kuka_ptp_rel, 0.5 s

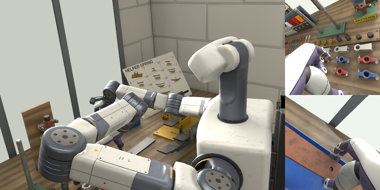R joints 67 38 -44 50 36 -69 32, 748 -469 871, 0 0 -100, 88 -48 0, 43, tips 15 17 125, 24 76 125, 7 76 125, -10 43 56, -22 42 51. L joints 111 17 -93 118 76 -99 113, 452 -2 1001, -1 0 -100, -97 -25 1, 52, tips 15 -1 124, 15 -92 125, 6 -43 74, -10 -40 66, -21 -39 60. Torso joints 609. Base. Camera -39 787 1598, 37 -85 -38, -93 -37 -9

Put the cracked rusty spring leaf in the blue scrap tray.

R: PTP_REL {A1 -3.19, A2 -0.73, A3 0.15, A4 -1.51, A5 -0.86, A6 3.98, A7 0.69}
R: GRIP(28.6)
L: PTP_REL {A1 0.01, A2 0.05, A3 0.01, A4 0.08, A5 0.01, A6 -0.01, A7 0.04}
L: GRIP(51.8)
